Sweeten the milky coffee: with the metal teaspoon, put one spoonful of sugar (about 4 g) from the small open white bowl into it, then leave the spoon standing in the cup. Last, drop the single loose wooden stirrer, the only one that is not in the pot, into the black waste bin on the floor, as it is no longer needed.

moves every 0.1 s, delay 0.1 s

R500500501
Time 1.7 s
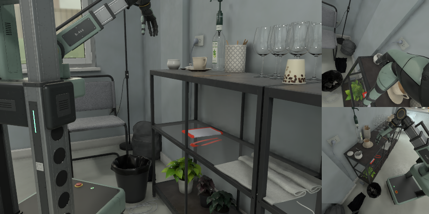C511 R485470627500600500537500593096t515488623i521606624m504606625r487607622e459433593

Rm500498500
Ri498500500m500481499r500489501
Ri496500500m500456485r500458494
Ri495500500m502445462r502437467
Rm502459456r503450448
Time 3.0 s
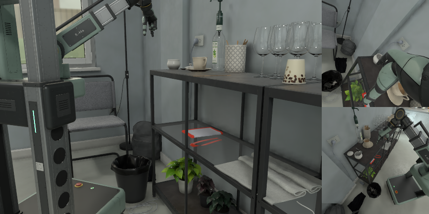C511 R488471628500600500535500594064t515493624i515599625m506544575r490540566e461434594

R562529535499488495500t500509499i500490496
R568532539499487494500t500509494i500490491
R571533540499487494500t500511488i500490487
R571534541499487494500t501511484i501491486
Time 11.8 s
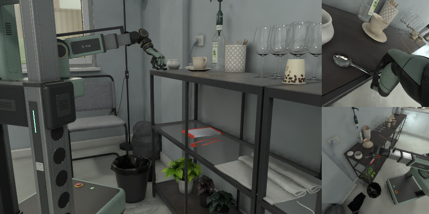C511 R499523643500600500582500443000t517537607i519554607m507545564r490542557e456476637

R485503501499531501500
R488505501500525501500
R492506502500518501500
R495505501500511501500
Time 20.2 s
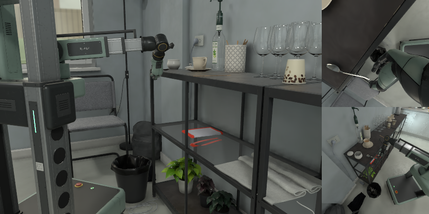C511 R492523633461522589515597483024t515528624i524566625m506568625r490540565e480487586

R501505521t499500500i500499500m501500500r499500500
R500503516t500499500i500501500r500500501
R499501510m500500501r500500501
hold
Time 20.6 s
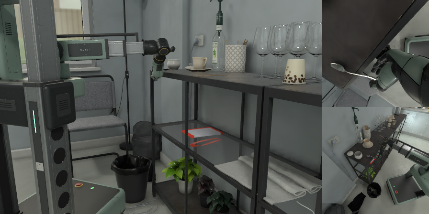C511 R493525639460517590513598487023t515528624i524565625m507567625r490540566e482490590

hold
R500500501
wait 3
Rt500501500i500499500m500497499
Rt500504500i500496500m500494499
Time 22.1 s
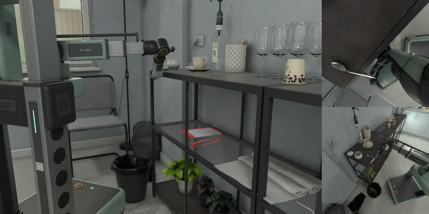C511 R493525640460517590513598487006t515535624i524556625m506555625r490540566e481491591

Rt500503500i500495500
Rt499504500
Rt500502499i499498499
Rt501509497i499496498m500496497r500500498
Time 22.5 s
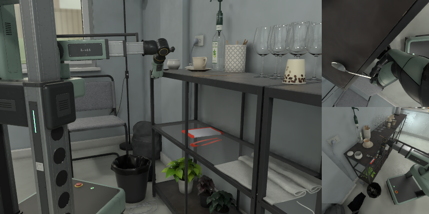C511 R493525640460517590513598487000t515537625i524551626m506552626r490540566e481491591

Rt502515495i498494497m499493496r500500497
Rt502516494i498493497m499492496r500500497
Ri498493497r500500497
Ri498492497m499491496r500500497
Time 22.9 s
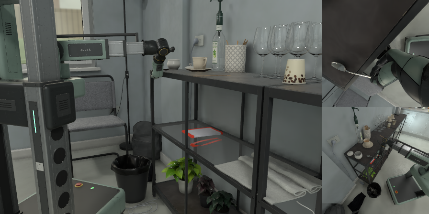C511 R493525640461517590513598487000t515539624i523551625m506551625r490540563e481491591

Rr500500497
Rr500501497
hold
Ri498493497r500501497
hold
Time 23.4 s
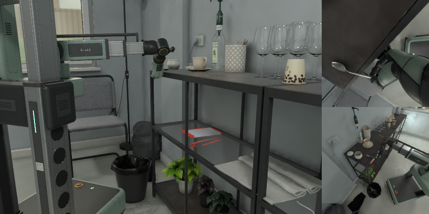C511 R493525640461517590513598487000t515539624i523550625m505551625r490541559e481491591

R500499501
R499493500t501515494r500501499
R498486501499501500500
R497474505498504503500
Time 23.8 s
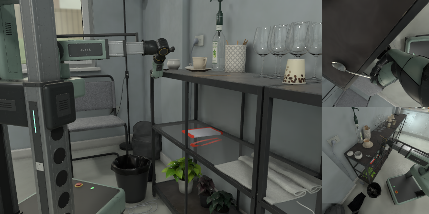C511 R493525640461517590513598487000t515539624i523550625m505551625r490542557e481490591

R497464511496508506500
R500453520494514511500
R503446527492519515500
R506442533491521519500
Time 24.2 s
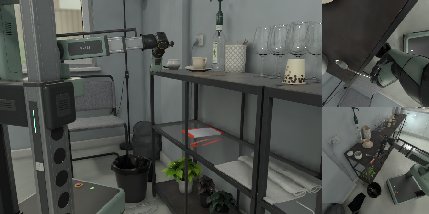C511 R492516643466519592507598483000t515539624i523551625m505550625r490543556e480482593

R508440536491522520500
R510441539491522522500
R511444541492521523500
R513451544493519526500
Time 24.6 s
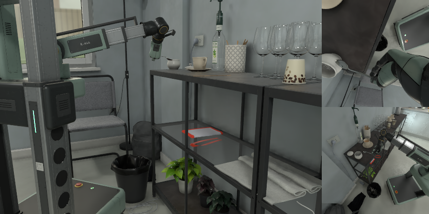C511 R495498653483523596483595474000t515539624i523551625m505550625r490543556e482465603

R514459546494517528500
R515468548495515529500
R515474548496513529500
R514481544497511527500
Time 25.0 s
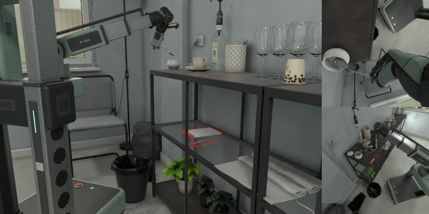C511 R499485667495528596452584473000t515539624i523551625m505550625r490543556e490453616

R512486537497509524500
R508491525
R504495514499503509500
hold
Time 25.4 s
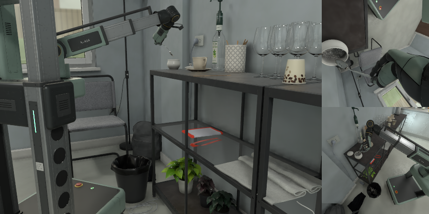C511 R503480679498531595429567477000t515539624i523551625m505550625r490543556e500450627

hold
Rt500515495
hold
R500500500
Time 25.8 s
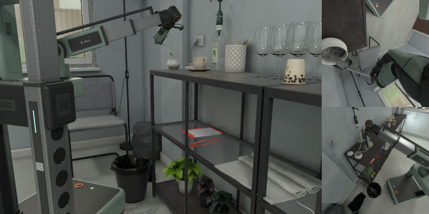C511 R503479680498531595427564477000t515539624i523551625m505550625r490543556e501450628

R499507500500500502500
R498514499499500505500
R498523499499500506500
R499528499499500506500
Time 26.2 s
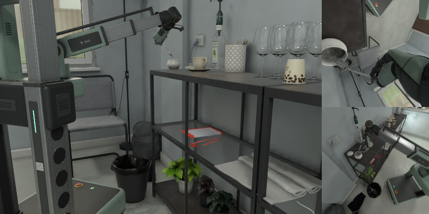C511 R503481680497531595426563477000t515539624i523551625m505550625r490543556e501452628

R501529500
R504526500500500503500
R506523501
R507519501
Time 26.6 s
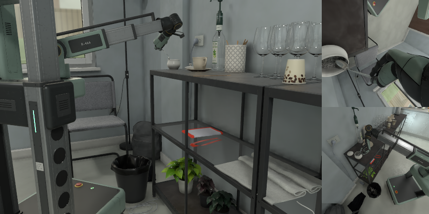C511 R503490680496531595423559477000t515539624i523551625m505550625r490543556e503460628

R507517501499500498500
R506515501499500495500
R505514500500500491500
R503513501501500488500
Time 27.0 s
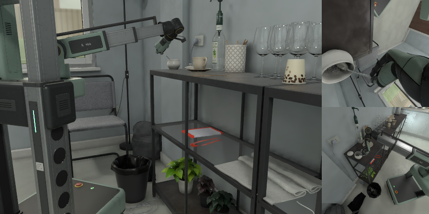C511 R505495680496532595423560477000t515539624i523551625m505550625r490543556e504465628

R503513500501500485500
R502512501501501484500
R501510500501501483500
R499508500501501483500
